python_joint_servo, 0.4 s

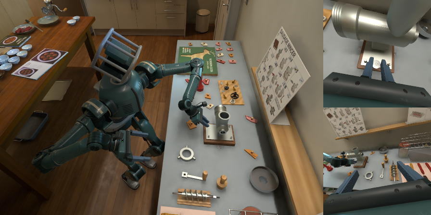R joints 94 86 -61 124 -68 51 -2, 432 -240 370, 66 64 -40, 70 -72 0, 110. L joints 99 44 -108 120 -132 90 109, 501 222 109, 60 33 -73, 48 -88 -1, 21. Torso joints 345. Base. Camera 806 -557 1118, -45 52 -73, 79 61 -5
right.servo_j([1.647, 1.503, -1.068, 2.159, -1.183, 0.885, -0.033])
right.gripper.move(0.110)
left.servo_j([1.731, 0.768, -1.890, 2.102, -2.299, 1.563, 1.903])
left.gripper.move(0.021)
torso.move(0.345)
base.move(0.000, 0.000, 0.000)

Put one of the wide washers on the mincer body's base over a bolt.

right.servo_j([1.648, 1.503, -1.068, 2.159, -1.182, 0.885, -0.033])
left.servo_j([1.667, 0.569, -1.868, 1.958, -2.315, 1.624, 2.002])
left.gripper.move(0.019)
